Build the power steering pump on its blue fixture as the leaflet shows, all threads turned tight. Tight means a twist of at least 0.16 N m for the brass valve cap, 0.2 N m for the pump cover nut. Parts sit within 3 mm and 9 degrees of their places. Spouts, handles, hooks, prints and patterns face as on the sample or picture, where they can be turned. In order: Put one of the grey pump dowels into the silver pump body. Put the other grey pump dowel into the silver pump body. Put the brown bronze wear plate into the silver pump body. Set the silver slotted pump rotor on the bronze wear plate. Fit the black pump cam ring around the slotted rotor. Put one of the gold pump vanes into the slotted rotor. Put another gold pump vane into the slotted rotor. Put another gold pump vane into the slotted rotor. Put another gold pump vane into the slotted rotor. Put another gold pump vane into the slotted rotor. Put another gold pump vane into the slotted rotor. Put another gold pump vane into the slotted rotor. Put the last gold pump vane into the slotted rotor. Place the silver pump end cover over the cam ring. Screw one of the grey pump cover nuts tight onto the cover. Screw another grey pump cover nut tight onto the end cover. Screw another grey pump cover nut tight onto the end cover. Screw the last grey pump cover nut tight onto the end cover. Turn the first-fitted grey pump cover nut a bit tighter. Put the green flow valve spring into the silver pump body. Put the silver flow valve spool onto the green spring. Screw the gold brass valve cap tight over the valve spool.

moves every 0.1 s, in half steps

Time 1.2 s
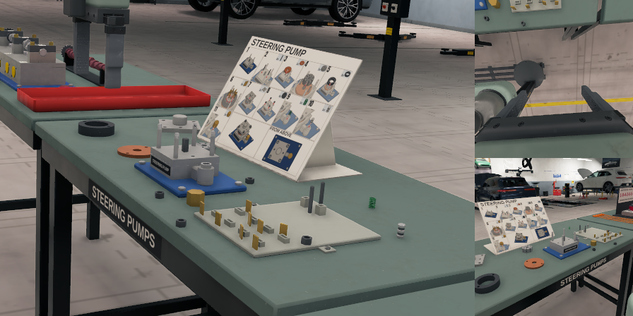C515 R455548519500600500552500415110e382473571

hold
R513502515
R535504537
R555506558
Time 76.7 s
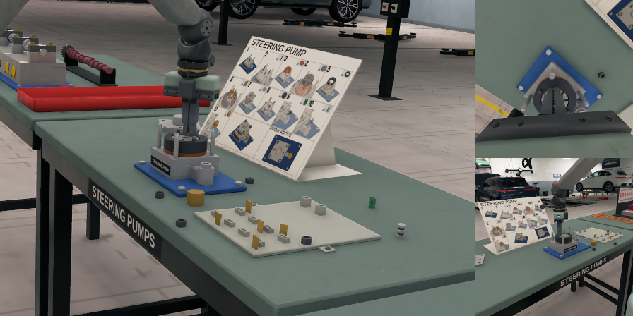C515 R481597657500600501597500475002e424492604

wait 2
R498506501
R499506503
hold
R499506504
R501506504
R505506503
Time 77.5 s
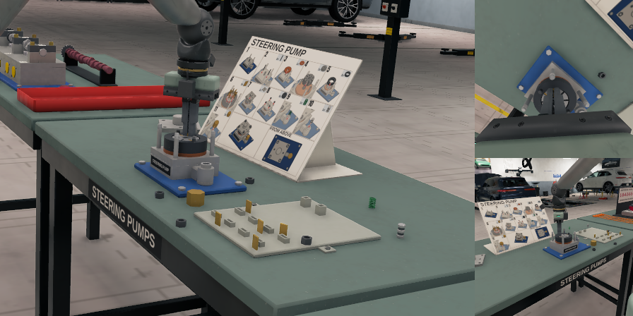C515 R481597657500600500597500475002e424492605

hold
R504506501
R506506500
R508504497
R507506496
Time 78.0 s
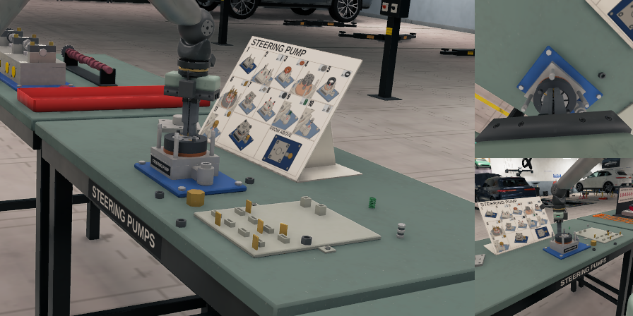C515 R481597657500600500597500475002e425492604

hold
R504506494
R501506491
R499506492
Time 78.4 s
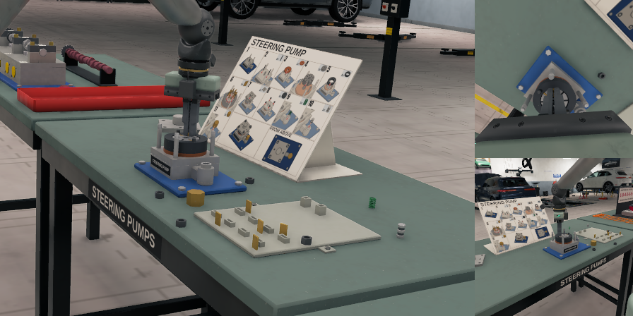C515 R481597657500600501597500476002e424492604

hold
R497506491
R494506489
R493506492
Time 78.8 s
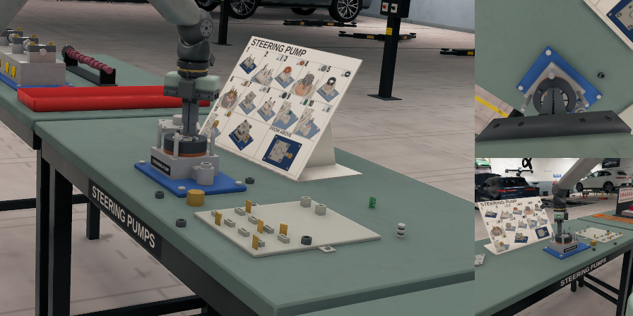C515 R481597657501600502597500475002e424491604

R494506494
R494508496496502501500
R497508499
R500508500
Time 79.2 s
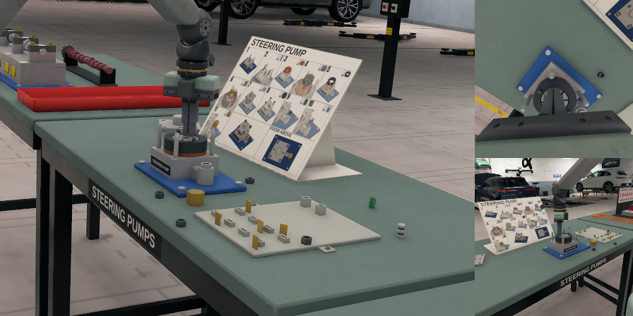C515 R481597657501600501597499475002e424492604

R501508502
R503506503
hold
R503506501
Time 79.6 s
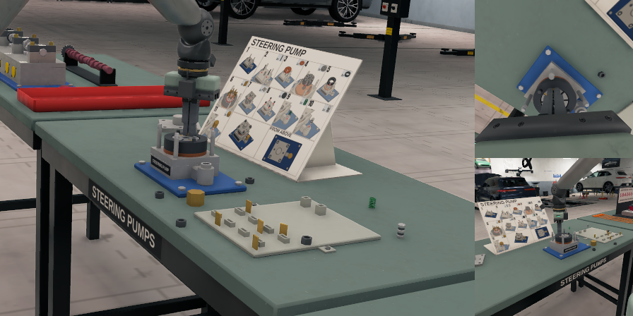C515 R481597657500600500597500475002e424492605

hold
R501506502500498500500
R501506504
R502506506
R501506508
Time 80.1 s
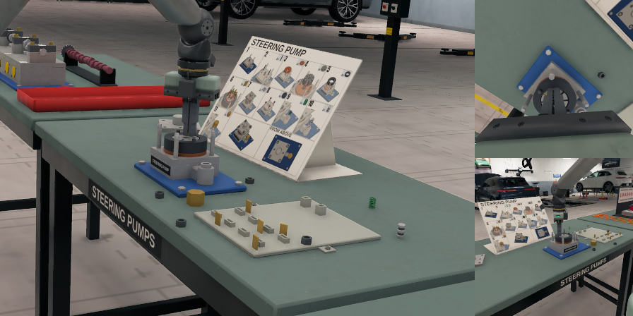C515 R481597657500600500597500475002e425492605

R502506506
R502506506
hold
R504506505
R506504506
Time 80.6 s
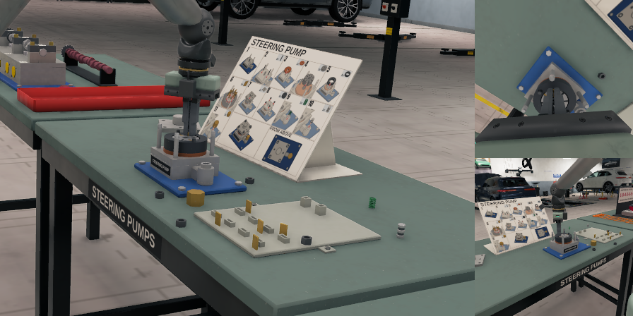C515 R481597658500600499597500475002e425493605

R508506506
R501502502500500500500
hold
hold
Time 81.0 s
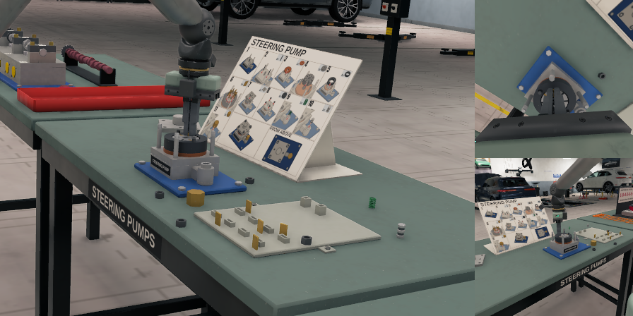C515 R481597658499600499597500476002e425493605

hold
hold
R500500500
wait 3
R500500500500500500513
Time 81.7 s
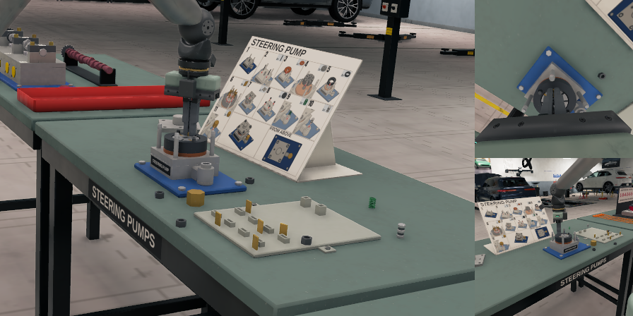C515 R481597658500600499597500476002e425492605

hold
hold
hold
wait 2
R504480494
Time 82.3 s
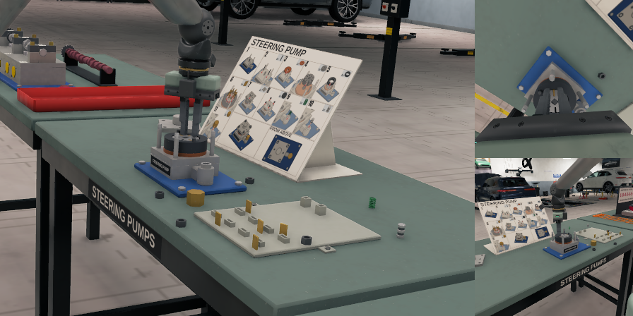C515 R481597658500600499597500476015e425492605

R509460482502500499500
R519460456502494499500
R527476430500486500500
R535496415500482500500
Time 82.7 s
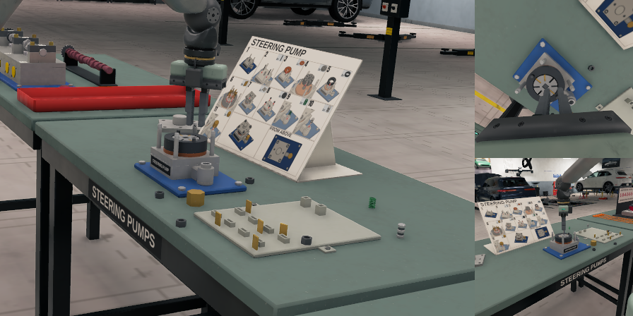C515 R486590648500600500598500481015e423489599

R537510410500480500500
R539514407500480500500
R539516407500480500500
R539516407500480500500
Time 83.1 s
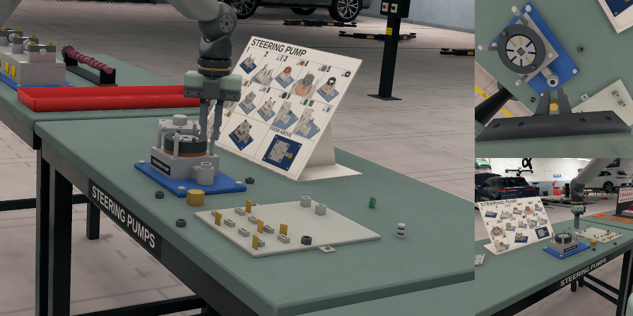C515 R493592630500600500600500494015e426489590

R539516407500480500500
R536516406500480500500
R536516406500480500500
R539516407499480498500
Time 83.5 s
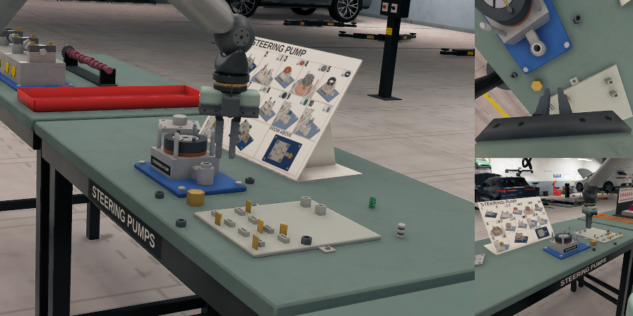C515 R503596607500600501599500512015e430491580

R539516407499480498500
R539516407500480500500
R539516407500480500500
R537516408500480500500
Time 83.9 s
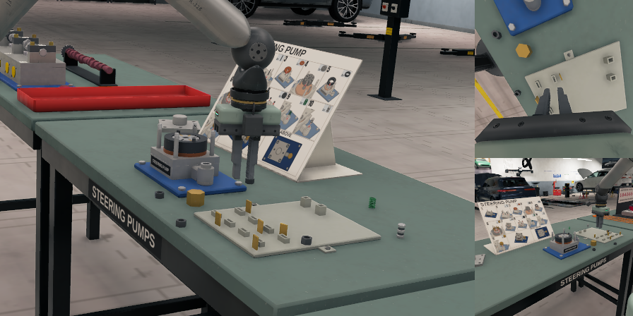C515 R512600586500600501596500527015e435495570

R535516410500480500500
R533516422499482498500
R527518441499486498500
R514530466498490501500
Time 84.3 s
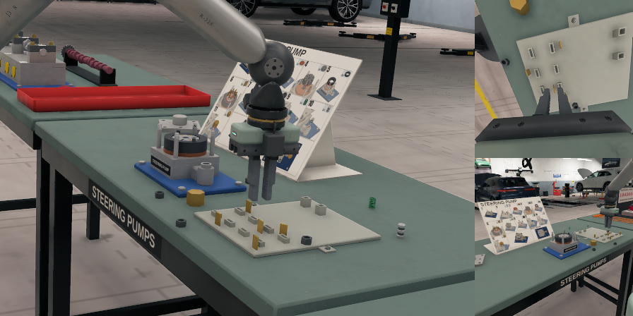C515 R518603570500600501592500539015e440501562

R506540485498490501500
R501526497
R498508501
hold
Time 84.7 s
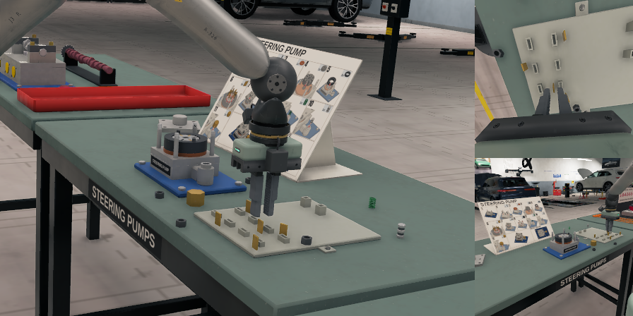C515 R520609567500600500590500544015e442504560

hold
R500514500500496500500
R500528500502492499500
R500522500502494499500
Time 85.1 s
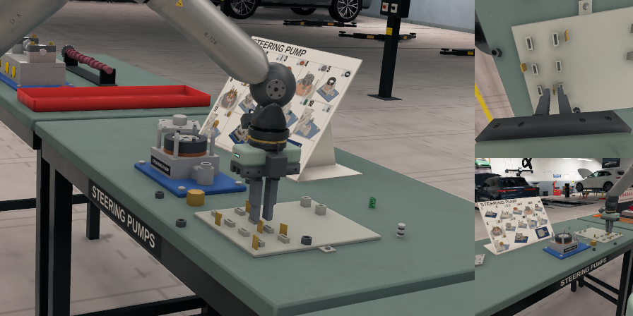C515 R519611567500600500589500546015e443505560

hold
R500500500
R502500499500500500486
hold
